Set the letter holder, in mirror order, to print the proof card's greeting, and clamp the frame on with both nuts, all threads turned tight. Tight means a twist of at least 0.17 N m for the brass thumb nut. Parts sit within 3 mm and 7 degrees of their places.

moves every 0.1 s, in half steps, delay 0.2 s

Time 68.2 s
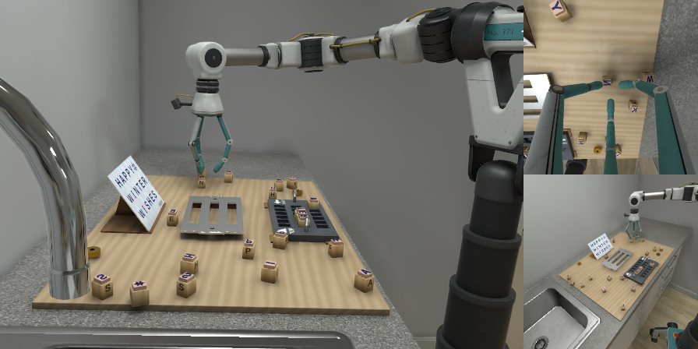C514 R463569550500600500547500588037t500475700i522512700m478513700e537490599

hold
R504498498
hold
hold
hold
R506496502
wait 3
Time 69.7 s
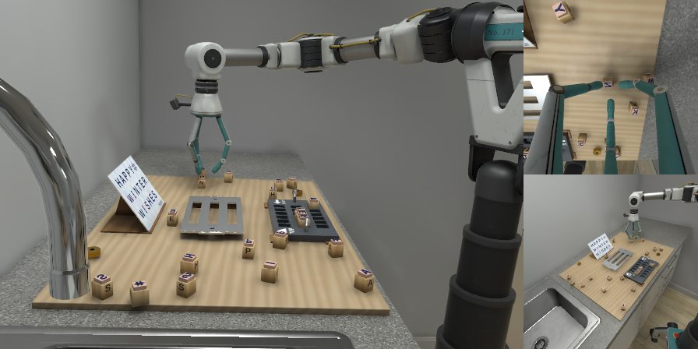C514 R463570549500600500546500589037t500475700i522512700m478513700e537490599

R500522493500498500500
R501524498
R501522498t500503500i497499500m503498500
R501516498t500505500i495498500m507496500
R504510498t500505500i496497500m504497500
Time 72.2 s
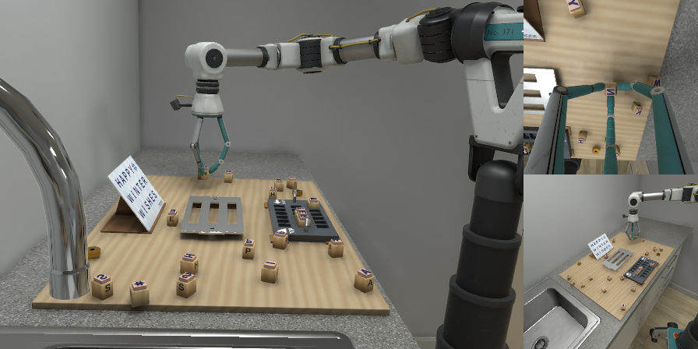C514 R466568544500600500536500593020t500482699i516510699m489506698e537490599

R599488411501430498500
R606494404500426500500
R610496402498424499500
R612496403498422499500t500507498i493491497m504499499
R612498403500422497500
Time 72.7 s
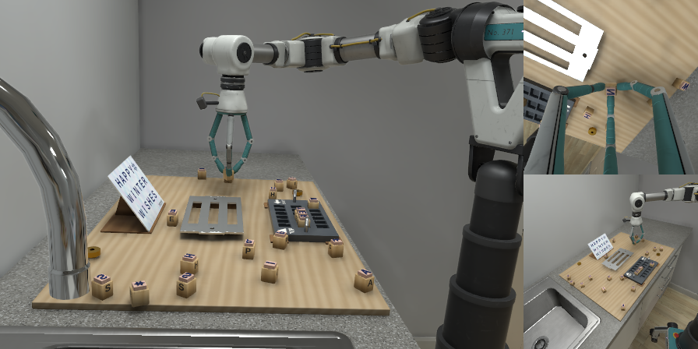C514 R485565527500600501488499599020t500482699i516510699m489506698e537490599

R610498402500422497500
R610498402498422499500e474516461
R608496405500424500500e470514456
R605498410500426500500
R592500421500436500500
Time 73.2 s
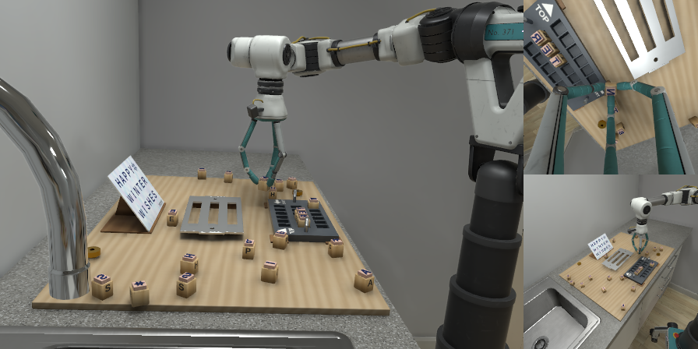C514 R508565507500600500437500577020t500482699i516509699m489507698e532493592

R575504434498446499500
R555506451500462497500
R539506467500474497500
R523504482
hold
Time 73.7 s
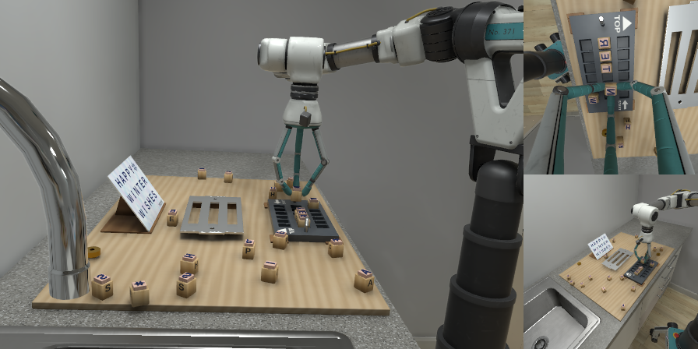C514 R522566494500600500413500549020t500482699i516509699m489507698e527497582

hold
Ri492492497m503498500
hold
hold
hold
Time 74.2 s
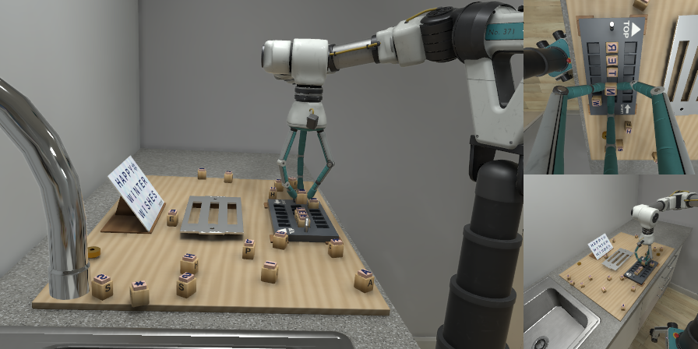C514 R524567493501600500412501547020t500482699i516510699m489506699e527498581

R502498497499498502500
R501500496
R499504494
R497510493
R499516494
R501522496
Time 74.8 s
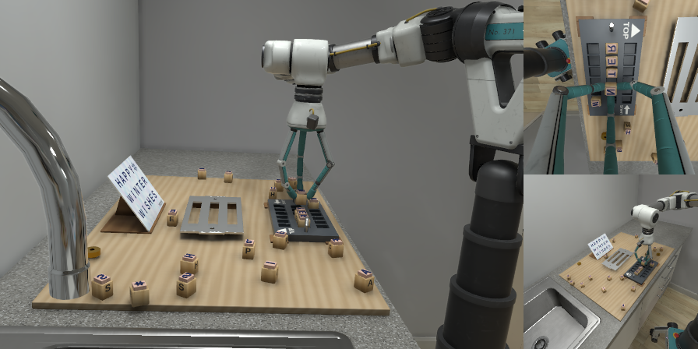C514 R523567493500600500411500546020t500482699i516510699m489506699e526498581

R504524498
R503524500
R503520500
R503516500
R503512500
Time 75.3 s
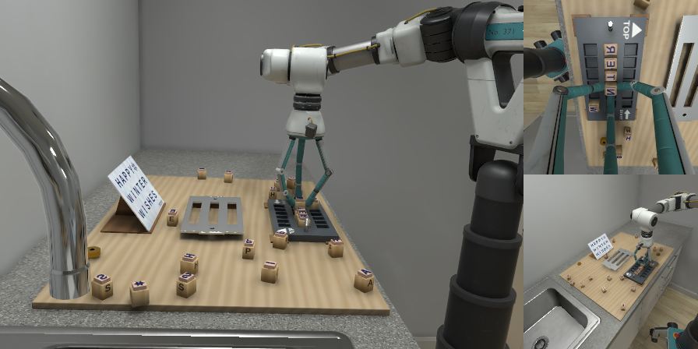C514 R523572492500600500411500546020t500482699i516510699m489506699e527500581

R502508497
R502504497
hold
hold
hold
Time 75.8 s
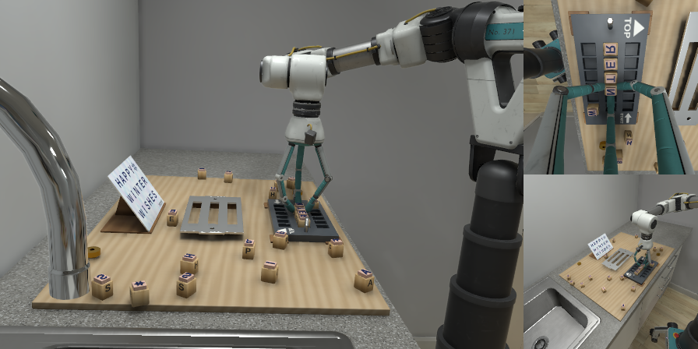C514 R523575492500600500411500546020t500482699i516510699m489506699e527501581

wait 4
Rt500504499i496496499m501499499
Rt500499500i500500501m500500501
Ri501500500m499500500
Rt500498500i501500499m499501500
Rt500498500i502501499m498501500
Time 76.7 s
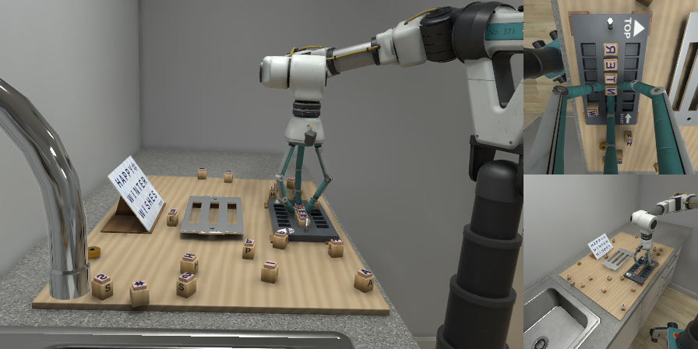C514 R523575492500600500411500546023t500480699i518511700m488507699e527501581

Rt500498500m497502500
hold
Rm495503500
hold
Rm496502500
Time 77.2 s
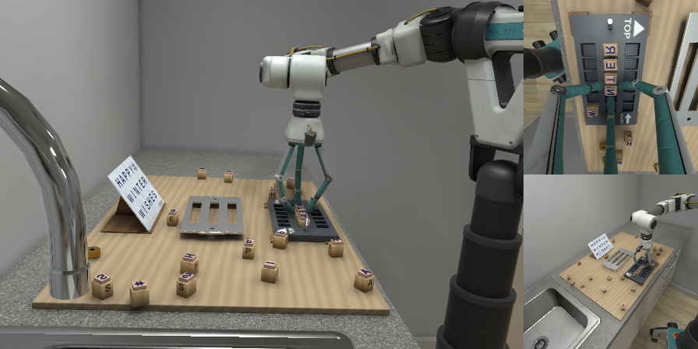C514 R523575492500600500411500546028t500478699i520512699m485509699e527501581

hold
R501496498
R501492498
R501486498
R504478498t500497500i502501500m498501500
R503468500
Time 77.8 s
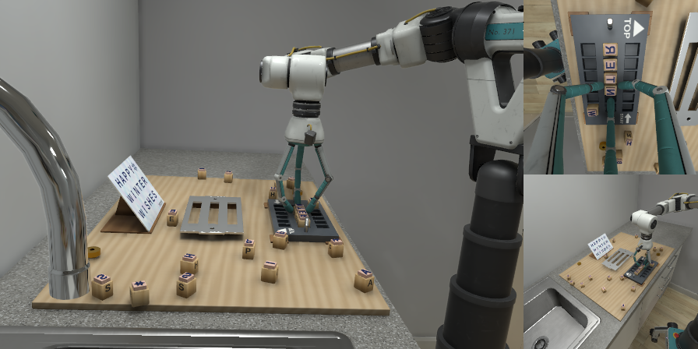C514 R523574492500600500411500546032t500478699i520512699m481511699e527501581

R502460497
R500458493
R498462479500502500500
R494472461500504500500
R487482433500508500500
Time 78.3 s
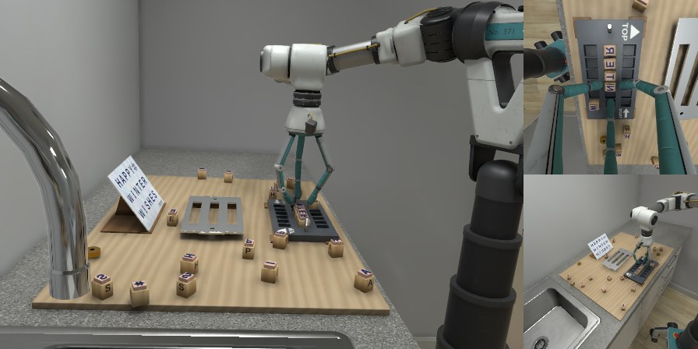C514 R523568492500600500411500546037t500475699i521513699m479512699e526499579

R481490407500512500500
R475494385502516501500
R472496368502518501500
R471498360502520501500
R470498357499520502500
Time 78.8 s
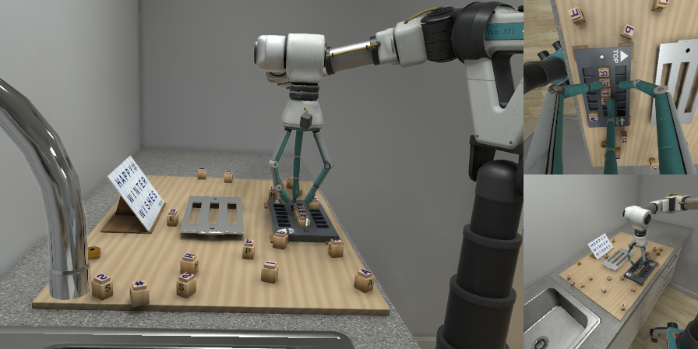C514 R519565478500600500414501552037t500475699i521513699m479512699e520501566

R469498356499522502500
R469498359499520502500
R469498359499520502500
R469500362499520502500
R471504373499518502500
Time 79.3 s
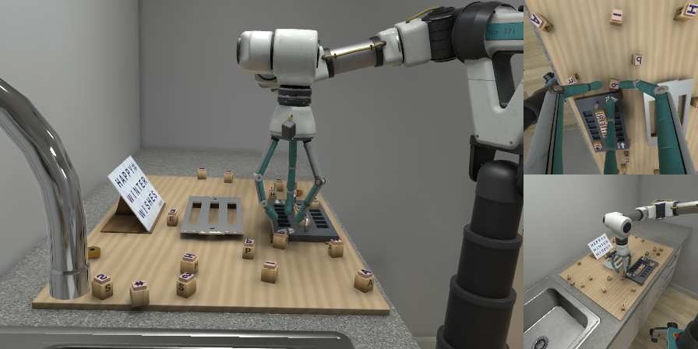C514 R512565446501600501424500565037t500475699i521513699m479512699e516502530

R477512389499516502500
R482518415498512503500
R488518442499508504500
R493514465
R499508482499502502500
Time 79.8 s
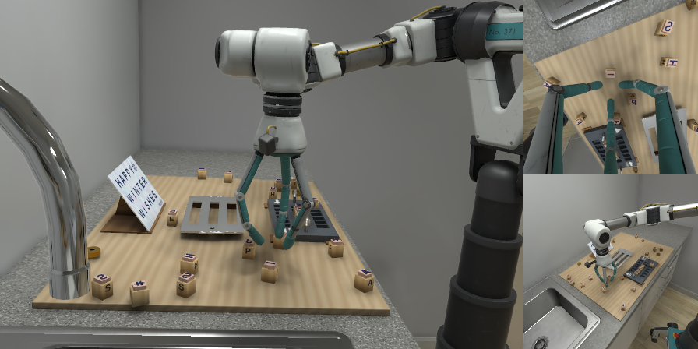C514 R506567423501600501432500573037t500475699i521513699m479512699e518501511

hold
R503500500
hold
hold
hold
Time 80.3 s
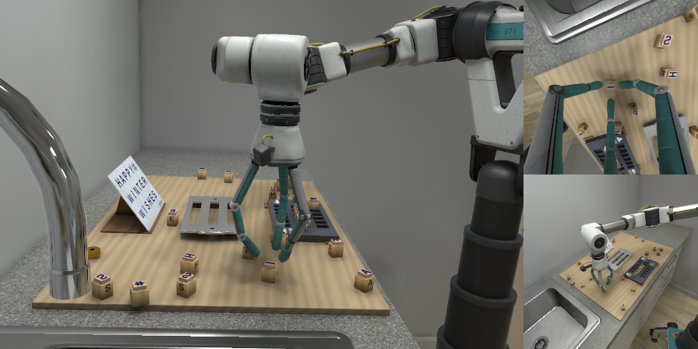C514 R505569419500600500433500574037t500475699i521513699m479512699e520501507

hold
R503504500
R503510500
R503520500
R504526501
R504528501
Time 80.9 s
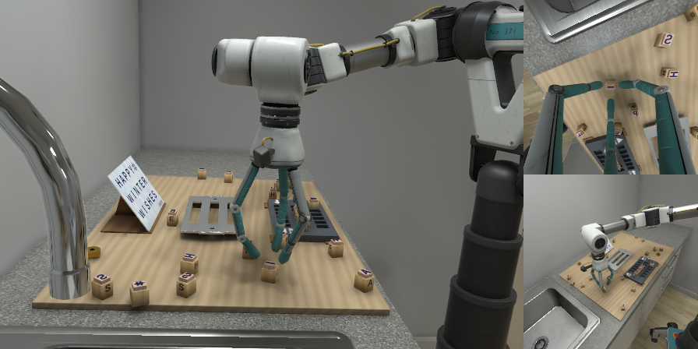C514 R505571419500600500433500574037t500475699i521513699m479512699e520501507

R503526500t500502500i498499500m501499500
R503520500t500508500i494496500m506496500
R504512498t500501500i499499500m501499500
R504506498t500505498i493496498m507496498
Rt500501500i501500500m502499500
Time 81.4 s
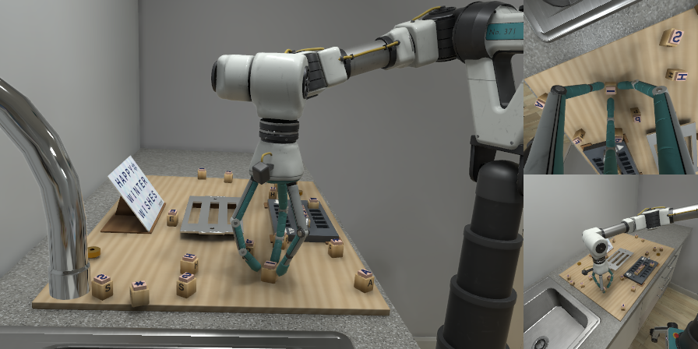C514 R505576419500600500433500574028t500480699i518511699m482510699e520504507

Rt500499501m503499501
Rm501500502
Rt500502500i497498500m502499500
Rt500508498i491495498m507496497
Rt500503500i499500501m501499500
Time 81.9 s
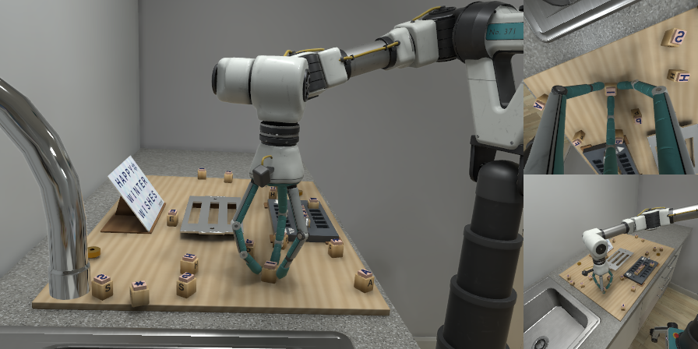C514 R505577419500600500433500574027t500479700i519510699m486508700e521504507

Rt500503499i498498499m503498499
Rt500507498i492494497m508495498
Ri491493496m509495497
hold
Rt500507498i492493497
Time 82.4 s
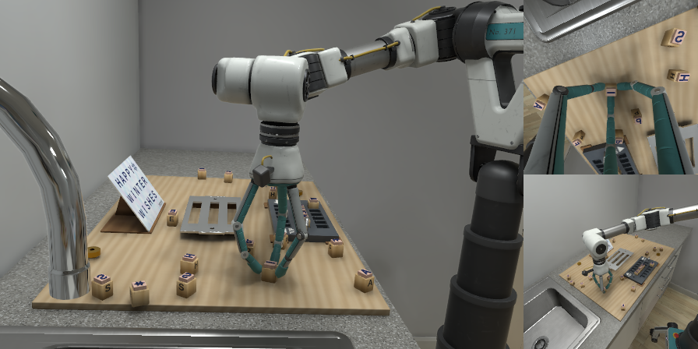C514 R505577419500600500433500574021t500482699i516510699m489507699e521504507

R503494500
R503488500
R503478500
R503466502
R506458512
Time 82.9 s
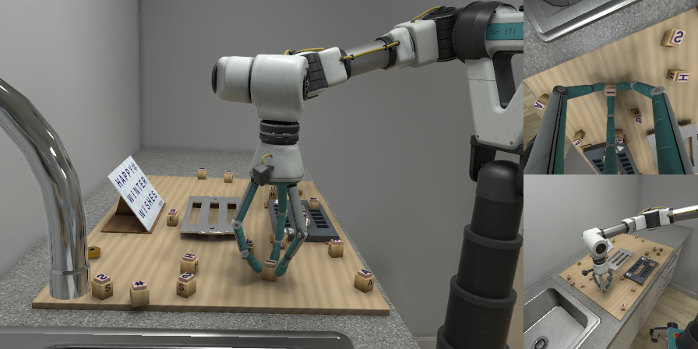C514 R505576419500600500433500574021t500482699i516510699m489507699e521504507

R508452526500496500500
R515456548500494500500
R518460570500490500500
R524472596500488500500
R529482617501484498500
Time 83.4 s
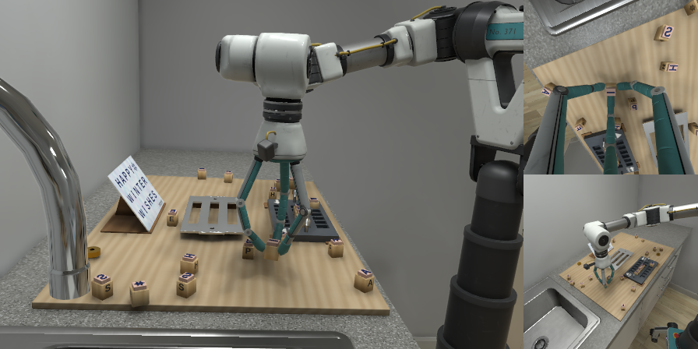C514 R507567426500600500431500572021t500482699i516510699m489507699e518501514

R532492630503484500500i493492497m507497498
R535496636503482500500i492492497m508496497
R536498637503482500500t500509497i490491496m509495496
R535498639501482498500t500510497i488491496m510494496
R535496639501482498500i487491495
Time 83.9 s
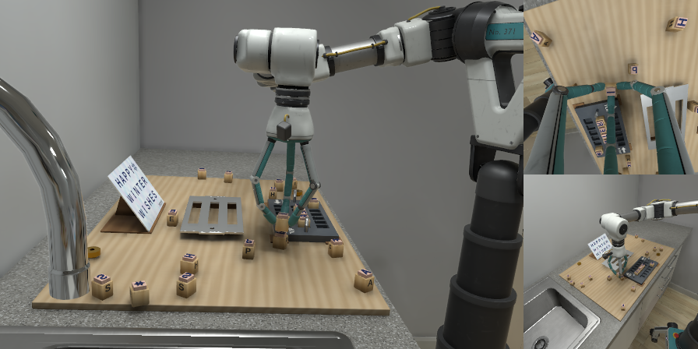C514 R512565452499600500423499564020t500482699i517509699m490507698e515501541

R535498639501482498500t500508497i489492496m507495497
R535498636501482498500t500507498i492493497m505497498
R534498631501482498500
R532498620501484498500
R526500603503486500500m505496498
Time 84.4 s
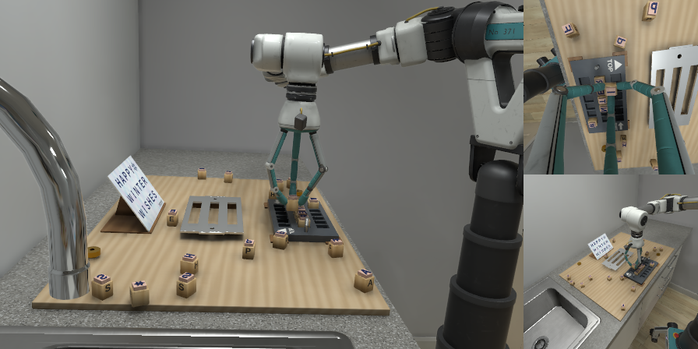C514 R518565478499600500416500554020t500481699i517509699m490507698e519500564

R521504580503490500500
R516506553501492498500
R511504533
hold
hold
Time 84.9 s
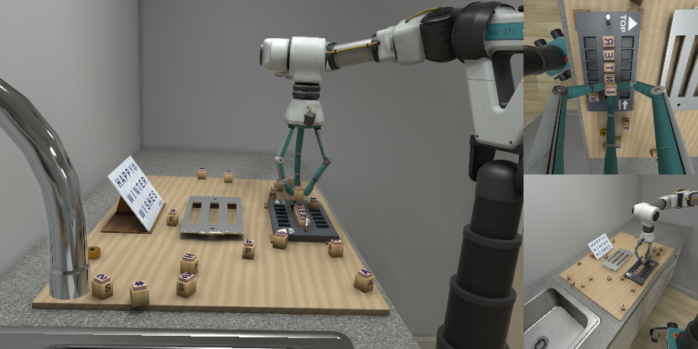C514 R522566497500600500411500546021t500481699i517509699m490506698e528496585

hold
hold
R503504500502504501500
R503512502499506502500
R503520502499506502500
R503524502i491493497m504497499
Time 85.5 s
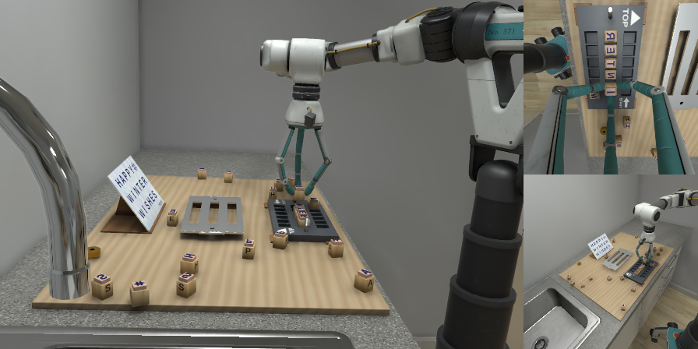C514 R523567498500600500412500547021t500481699i517509699m490506698e529496586

R503526500
R503526500
R503522500
R503518500
R503514500
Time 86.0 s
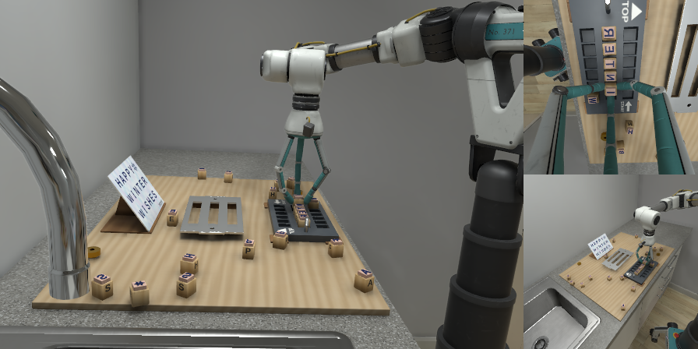C514 R523573499500600500413500549021t500481699i516509699m489507699e530498587

R501510498
hold
hold
hold
R504498498t500506499i493494498m504498499
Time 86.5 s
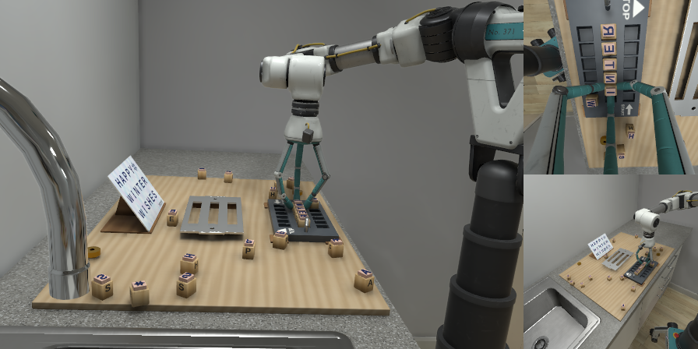C514 R523575499500600500413500549021t500481699i516509699m489506699e530498587

Rt500502499i498498499m501499499
Rt500499500i501500500m499500500
Rt500499500i501501500m499501500
Rt500498500i501501500m498501500
Rt500498500i502501500m498501500
Rm498501500
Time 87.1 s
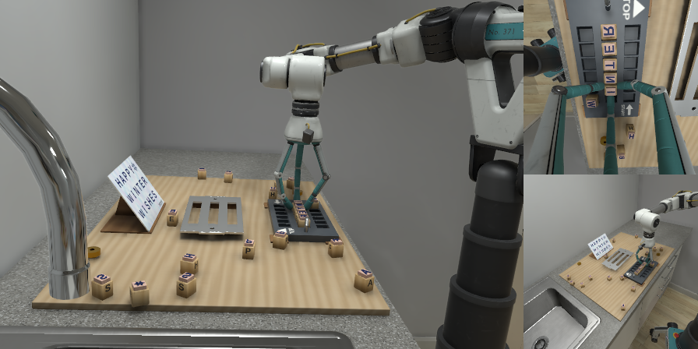C514 R523575499500600500413500549025t500479699i518511699m488507699e530498587

Ri501500500m495503500
Rm495503500
hold
hold
R503496500
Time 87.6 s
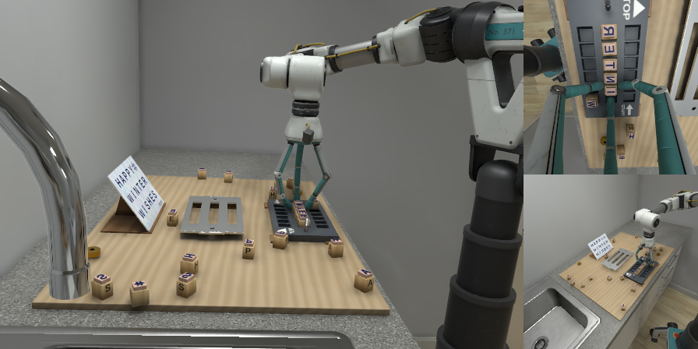C514 R523575499500600500413500549031t500478699i520511699m482511699e530498587

hold
R503490500
R503484500t500497500i502501500m497502500
R503476500
R503470500500502500500
R500468500500504500500
R496468505500508500500
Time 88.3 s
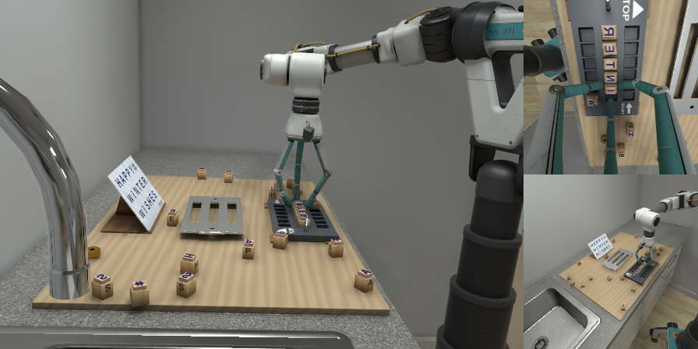C514 R523573499500600499413500549037t500475699i521512699m479513699e530497587

R487476515500520500500
R476484530500536500500
R460492548500558500500
R444496563500576500500
R432496577500592500500
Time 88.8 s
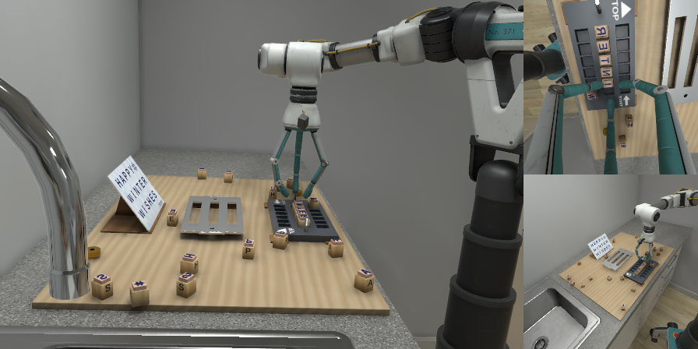C514 R520568501500600499418500557037t500475699i521512699m478513699e531495589

R422496587500604500500
R419496592500610500500
R417496593500612500500
R417496593502612501500
R416496595502612501500
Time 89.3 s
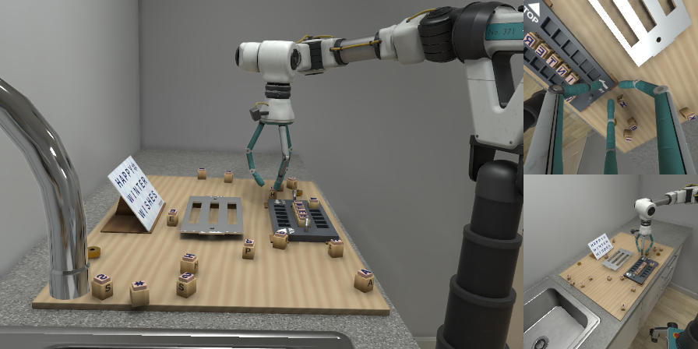C514 R506568516500600499469501595037t500475699i521512699m478513699e538491599

R417498593502612501500
R417496593502612501500
R417496593500612503500
R417496593500612503500
R417496593502612501500
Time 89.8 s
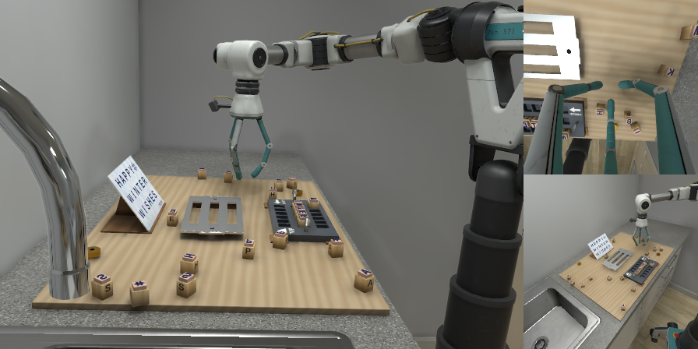C514 R486568538500600500555500584037t500475699i522512699m478513699e544487606

R417496593500612500500
R419496592500610500500
R424498588502606501500e488500489
R435500576502594501500
R444502563503578502500
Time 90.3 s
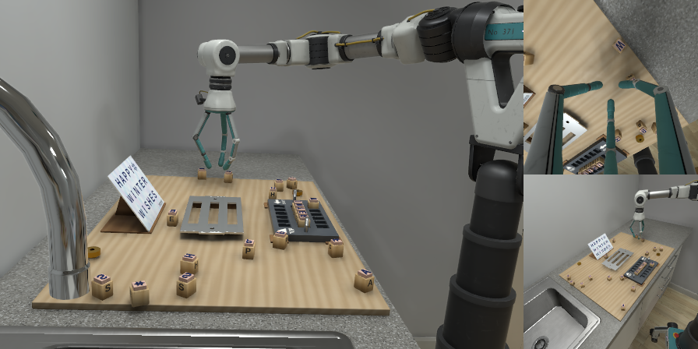C514 R470567556501600500597500526037t500475699i522512699m478513699e544487606

R462504546500556503500
R476504530500536503500
R489502515500520503500
hold
hold
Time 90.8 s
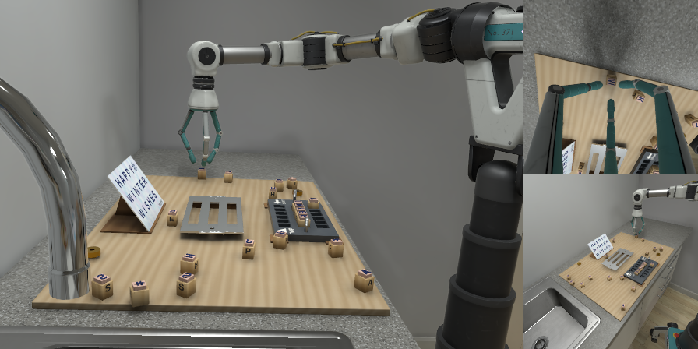C514 R459569569500600500596500474037t500475699i522512699m478513699e541488604

hold
hold
R504504501500502500500
R508512503501506498500
R508520503501508498500
R508526503500508500500
